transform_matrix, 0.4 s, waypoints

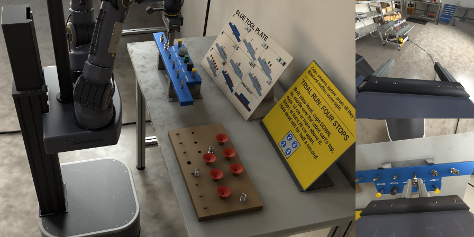R 405 82 157, 0 -1 -100, 1 100 -1, 16. L -169 476 296, -86 -32 -41, -35 94 0, 110. Base. Camera -10 -1421 1102, 23 72 -66, 97 -25 6
right matrix: -1.000 0.007 -0.005 0.405 0.007 1.000 -0.006 0.082 0.005 -0.006 -1.000 0.157; gripper: 0.016
left matrix: -0.384 -0.347 -0.856 -0.169 -0.141 0.938 -0.317 0.476 0.913 -0.001 -0.409 0.296; gripper: 0.110
base: 0.000 0.000 0.000

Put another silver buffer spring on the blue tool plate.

right matrix: -1.000 0.007 -0.002 0.405 0.007 1.000 0.000 0.084 0.002 0.000 -1.000 0.145; gripper: 0.013
left matrix: -0.384 -0.348 -0.856 -0.169 -0.141 0.938 -0.318 0.476 0.913 -0.001 -0.409 0.296
